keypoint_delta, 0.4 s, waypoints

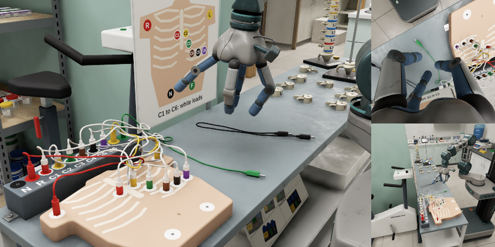R 98 281 784, -11 99 3, -94 -11 31, 147, tips 0 -47 158, 18 0 158, 0 119 142, -18 0 157. Base. Camera 459, 0 39 92, 100 0 0

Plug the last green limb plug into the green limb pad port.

R538550508505499497497501503t500500499i499500500r500500500 B500500500
